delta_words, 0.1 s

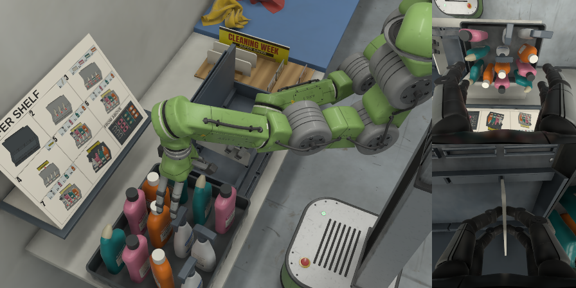R 62 1209 909, -33 93 13, -43 -2 -90, 0, tips 18 -7 146, 18 8 147, -18 8 146, -18 -7 146. L -80 965 613, 0 100 0, -43 0 -90, 126, tips 18 74 147, 18 -74 147, -18 -74 147, -18 74 147. Base. Camera 1311, 0 79 61, 100 0 0

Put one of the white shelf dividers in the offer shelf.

R left 1 down 9 away 3 tipnear 1t500516492i500476487m500477488r500520489 L right 0 B500500500
